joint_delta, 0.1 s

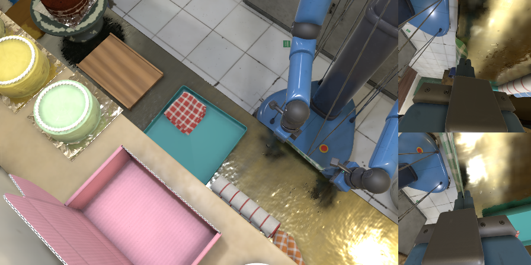R joints -32 3 96 -1 -96 -58, 408 -16 868, 5 0 -100, 100 0 5, 4. L joints 12 -3 100 26 -101 82, 408 188 871, 0 -44 -90, 100 0 0, 2. Torso joints 776. Base. Camera 863 78 2078, -20 -26 -94, -69 73 -5

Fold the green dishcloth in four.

R519535460499507481496 L492539461500505507501 B500500500
